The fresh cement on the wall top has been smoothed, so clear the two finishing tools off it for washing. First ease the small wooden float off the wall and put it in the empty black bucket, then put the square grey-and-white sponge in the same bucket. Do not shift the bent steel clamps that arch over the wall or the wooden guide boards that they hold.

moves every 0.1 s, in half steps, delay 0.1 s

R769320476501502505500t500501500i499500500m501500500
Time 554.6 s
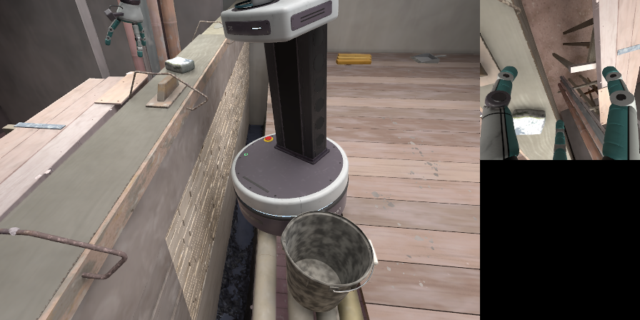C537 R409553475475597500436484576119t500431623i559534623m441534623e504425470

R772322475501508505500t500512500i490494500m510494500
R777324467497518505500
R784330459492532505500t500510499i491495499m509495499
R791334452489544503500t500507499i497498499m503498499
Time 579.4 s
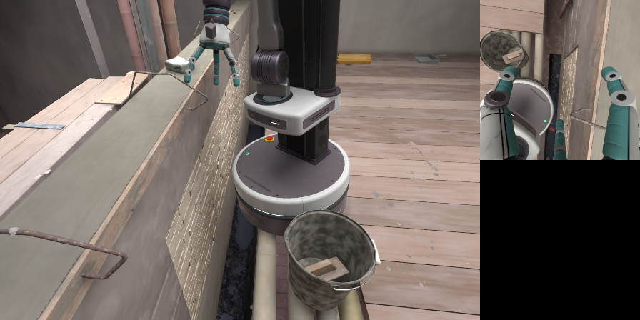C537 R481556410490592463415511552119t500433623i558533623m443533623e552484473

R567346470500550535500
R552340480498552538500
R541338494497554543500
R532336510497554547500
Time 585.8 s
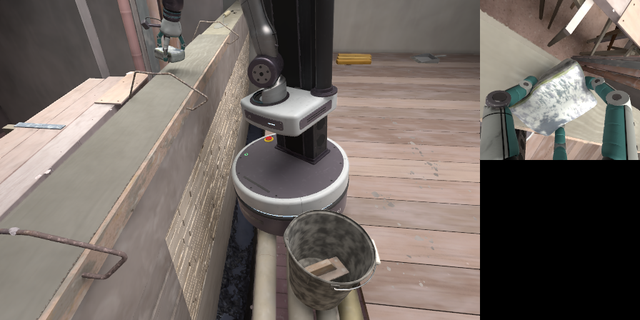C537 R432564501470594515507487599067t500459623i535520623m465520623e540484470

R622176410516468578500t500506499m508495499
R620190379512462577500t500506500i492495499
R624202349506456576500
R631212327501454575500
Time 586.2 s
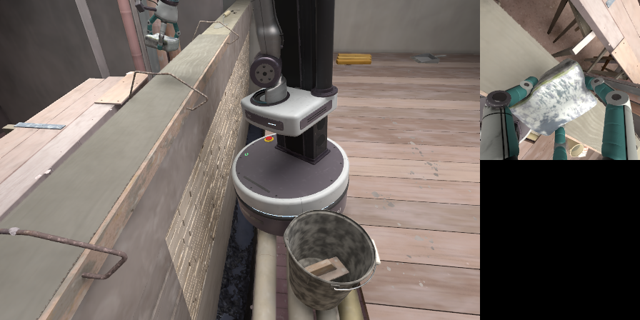C537 R432551481461592505485488598065t500460623i534520623m466520623e550484467

R647224308496454572500
R666236295491454565500t500506499
R692248284490454559500m508495499
R716264275486456554500
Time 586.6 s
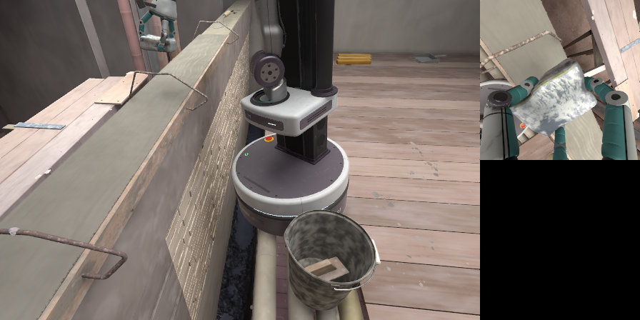C537 R439545451463592485446493584064t500461623i534519623m466520623e555484469

R742290270485456547500i492495499
R767318264488454539500
R792352265489452533500
R817388266493452526500t500506500
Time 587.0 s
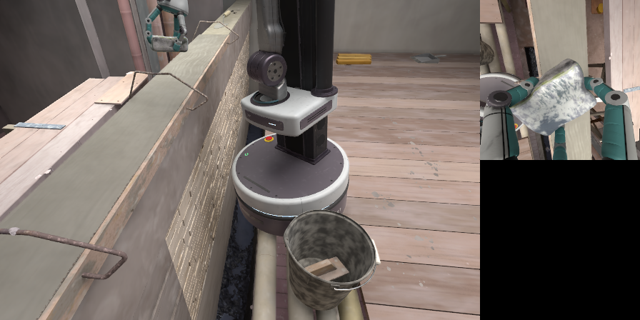C537 R453541430472591470421496561064t500461623i533519623m467519623e556484472

R836426278498454522500
R853460288502454520500
R865490307505458519500t500506499
R874514327509460517500m508495499
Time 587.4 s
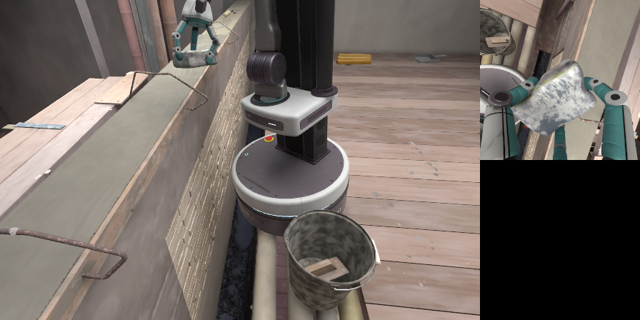C537 R474547412488591461403498525063t500461623i533519623m467519623e555484475

R880530351510464518500
R881544373512466519500
R878564392515470518500
R876576412518470520500
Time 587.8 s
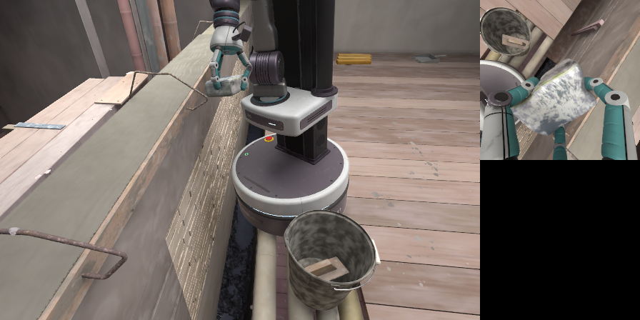C537 R496563397501590456400497492063t500462623i533519623m467519623e549484471

R871582432517472522500
R862588450519474523500
R853592468520478524500
R844596484520480524500
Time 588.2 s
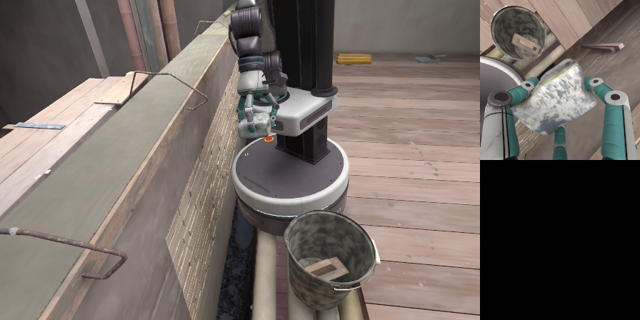C537 R513585386510591459405497470063t500462623i533519623m467519623e546485452

R836600498521480527500
R828602511523480528500
R819604522523480528500
R809606535522482530500
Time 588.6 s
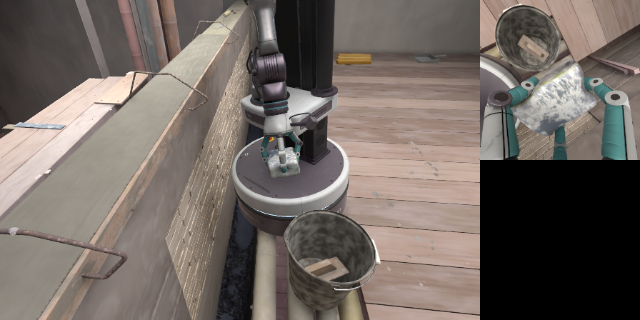C537 R529604378516591462411497454063t500462623i533519623m467519623e548492433

R798608545522482530500
R787610555523482532500
R778612563523484532500
R763616571520484533500
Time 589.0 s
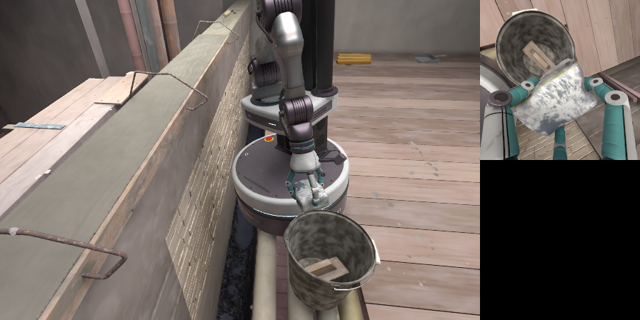C537 R548626371521592466421495439063t500462623i533519623m467519623e556509412

R740620575520488533500
R716622579518494532500
R693622579516500531500
R667620575
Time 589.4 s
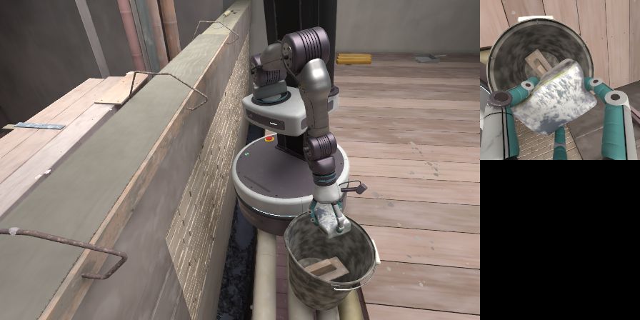C537 R564648368523592469428494431063t500462623i533519623m467519623e566531401

R646616572514508527500
R628612563511510525500
R618608553507512523500
R614602543503512523500
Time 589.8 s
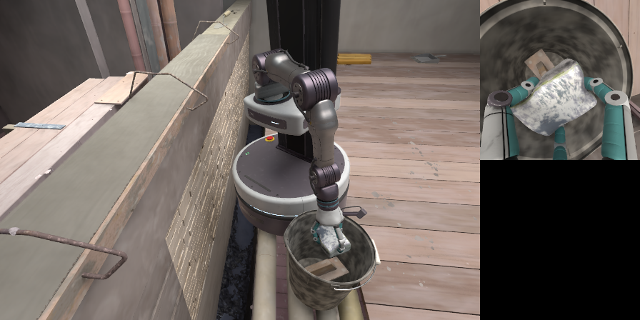C537 R568675368521594473428496431063t500462623i533519623m467519623e567559396

R613594538501512522500
R613584533498512522500
R615564530496512521500
R618542529495512520500
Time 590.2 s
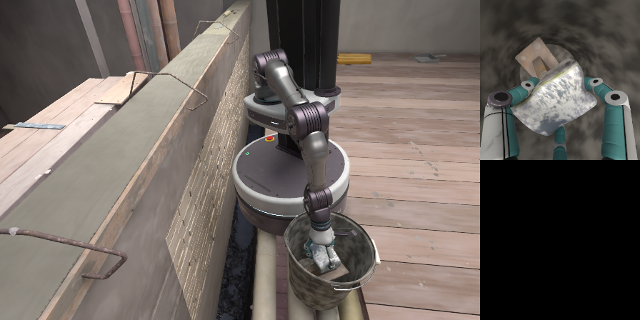C537 R565694368519595476426498433063t500461623i533519623m467519623e563578398

R622514527
hold
R626486527
hold
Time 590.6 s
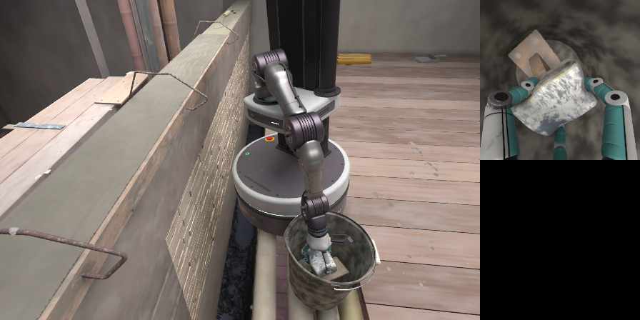C537 R565698368519595476425498434063t500461623i533519623m467519623e562582399

R612492528495508523500
hold
hold
hold
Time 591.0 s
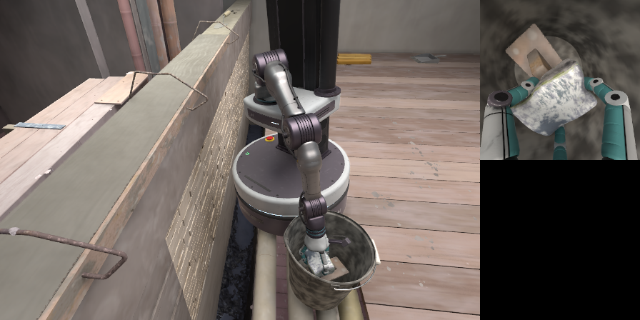C537 R563699368518596477425498433063t500461623i533519623m467519623e561583399

hold
hold
Rt500500501i498499500m502499500
Rt500487501i510506501m490506501
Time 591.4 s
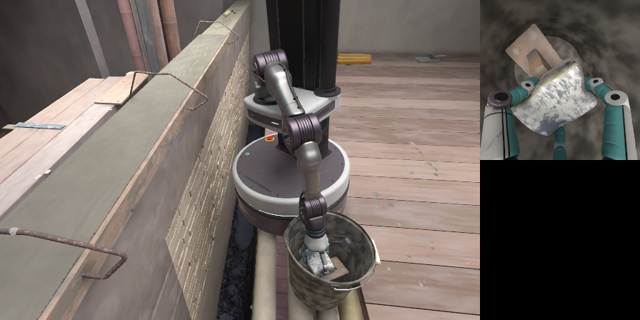C537 R563699368518596477425498433063t500461623i533519623m467519623e561583399

Rt500480500i519511500m481511500
Rt500480499i519511499m482511499
Rt500486498m487508498
Rt500494499i505503499m494503499
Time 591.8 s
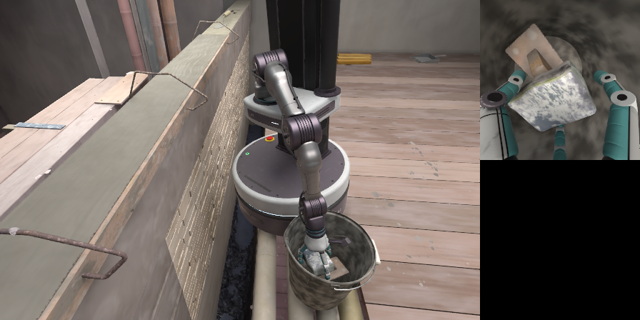C537 R563699368518596477425498433106t500440623i552530624m449530624e561583399

Rt500499500m499501500
hold
Rt500501500
Rt500501500
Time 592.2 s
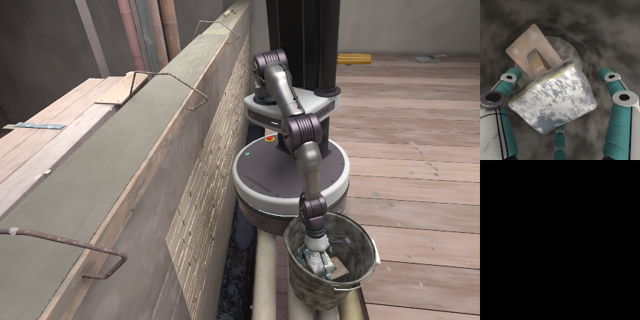C537 R563699368518596477425498433112t500437623i554531623m446531623e561583399

hold
hold
hold
hold
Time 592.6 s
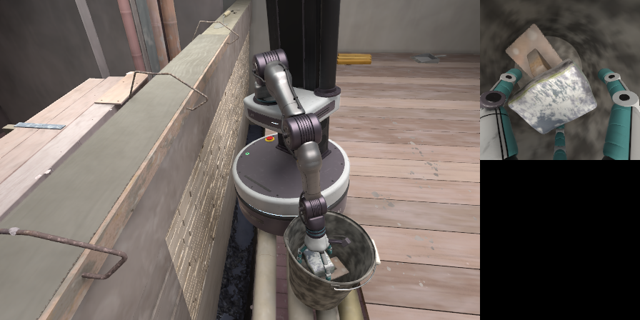C537 R563699368518596477425498433111t500437623i554531623m446531623e561583399

hold
R625482529
R625470529
R628452528494506522500
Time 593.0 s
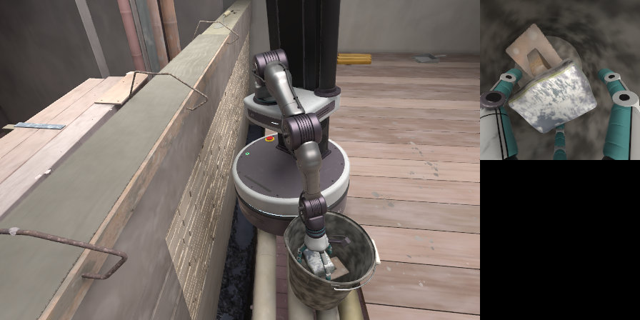C537 R563698368518596477425498433111t500437623i554531623m446531623e561581398

R632430529
R634414530492506521500
R635396535492504521500
R637382541
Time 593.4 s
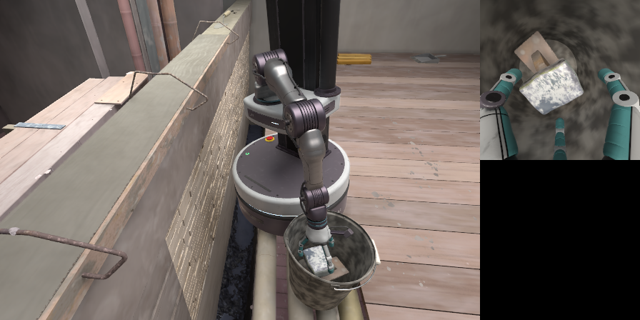C537 R563686369519595476426497432111t500437623i554531623m446531623e562571396

R640372547494504522500
R641370553492502521500
R642374567494502522500
R645384581496502521500
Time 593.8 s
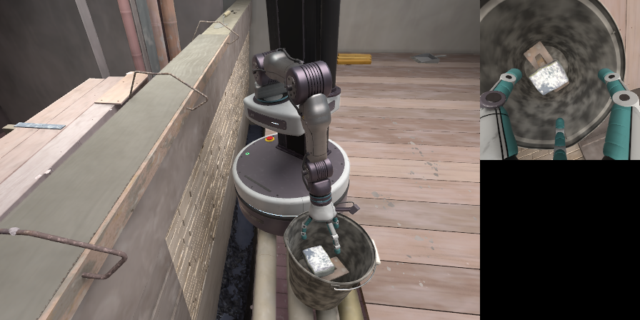C537 R562662370520594471428494430111t500437623i554531623m446531623e564548396

R647402594499504521500
R647422601501504522500
R649444602
R650466600512504523500
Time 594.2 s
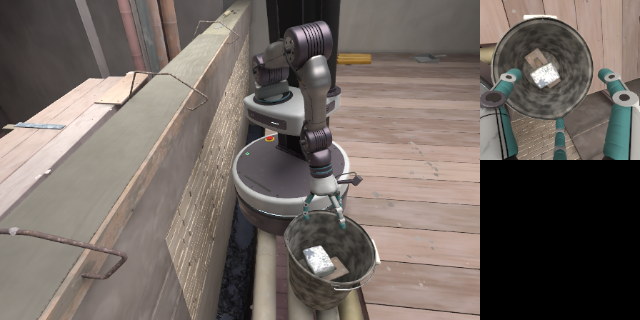C537 R562641373523589462430488430111t500437623i554531623m446531623e565525403

R651488598
hold
hold
hold
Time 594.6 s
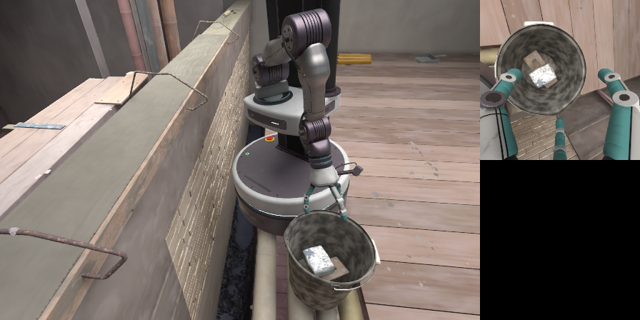C537 R562637374524588460430487430111t500437623i554531623m446531623e565523404

R646496579516508524500
hold
hold
hold
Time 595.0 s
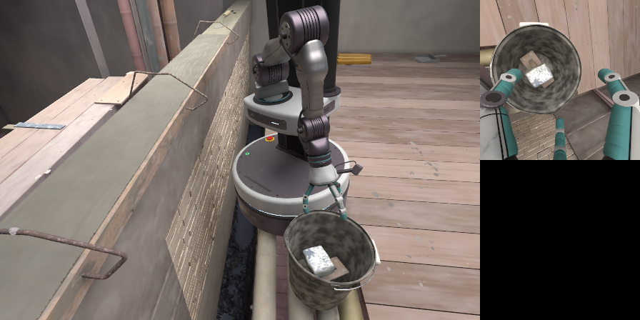C537 R560635372524587457429486431111t500437623i554531623m446531623e564521405

hold
hold
hold
hold
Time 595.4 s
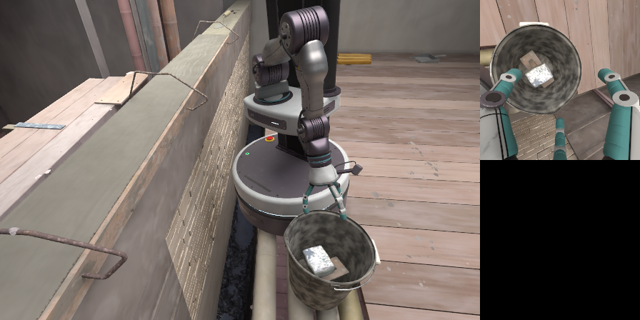C537 R560635372524587457429486431111t500437623i554531623m446531623e564521405

hold
hold
hold
hold
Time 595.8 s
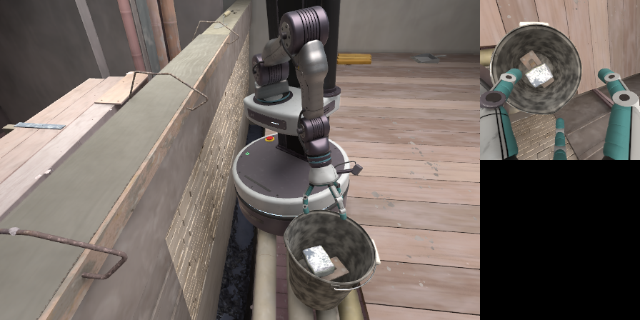C537 R560635372524587458429486431111t500437623i554531623m446531623e564521405

hold
hold
hold
hold
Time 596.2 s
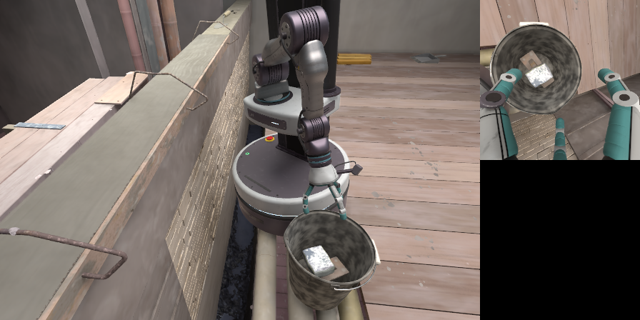C537 R560635372524587458429486431111t500437623i554531623m446531623e564521405

hold
hold
hold
hold
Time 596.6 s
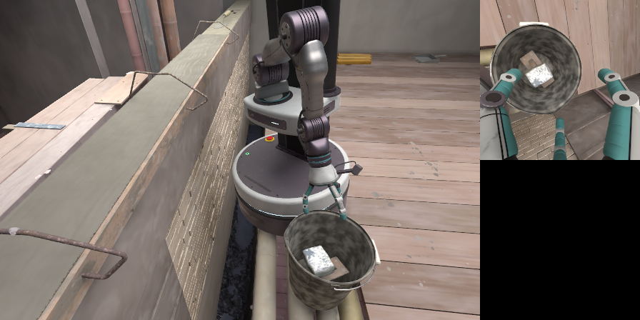C537 R560635372524587458429486431111t500437623i554531623m446531623e564521405

done
